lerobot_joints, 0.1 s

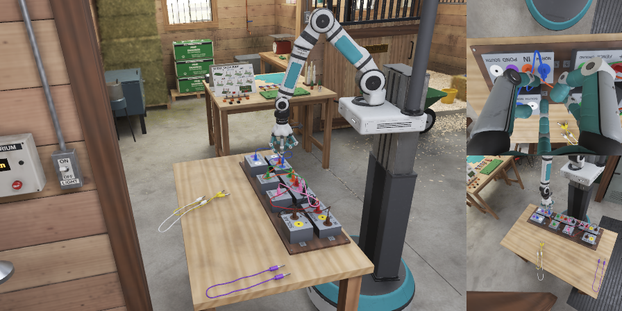R joints 8 35 126 0 19 -53, 458 -54 143, 0 0 -100, 70 71 0, 41, tips 0 -24 143, 26 -9 108, 18 25 147, -18 25 147, -26 -8 109. Torso joints 882. Base. Camera 711 1590 891, 0 -91 -42, -100 2 -5
{"j1.pos": 7.8, "j2.pos": 34.7, "j3.pos": 126.3, "j4.pos": -0.2, "j5.pos": 19.2, "j6.pos": -53.0, "grip.pos": 26, "thumb_x.pos": 0.0, "thumb_y.pos": -24.4, "thumb_z.pos": 143.3, "index_x.pos": 25.6, "index_y.pos": -8.6, "index_z.pos": 108.0, "middle_x.pos": 18.4, "middle_y.pos": 24.8, "middle_z.pos": 146.6, "ring_x.pos": -18.2, "ring_y.pos": 24.8, "ring_z.pos": 146.5, "little_x.pos": -26.0, "little_y.pos": -8.3, "little_z.pos": 108.6, "t1.pos": 881.6, "forward.pos": 0.0, "left.pos": 0.0, "turn_left.pos": 0.0}

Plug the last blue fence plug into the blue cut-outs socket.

{"j1.pos": 7.8, "j2.pos": 34.9, "j3.pos": 126.3, "j4.pos": -0.3, "j5.pos": 18.9, "j6.pos": -53.0, "grip.pos": 27, "thumb_x.pos": 0.0, "thumb_y.pos": -26.4, "thumb_z.pos": 143.4, "index_x.pos": 25.7, "index_y.pos": -8.6, "index_z.pos": 108.0, "middle_x.pos": 18.4, "middle_y.pos": 24.7, "middle_z.pos": 146.6, "ring_x.pos": -18.2, "ring_y.pos": 24.6, "ring_z.pos": 146.6, "little_x.pos": -26.4, "little_y.pos": -8.8, "little_z.pos": 108.8, "t1.pos": 881.6, "forward.pos": 0.0, "left.pos": 0.0, "turn_left.pos": 0.0}
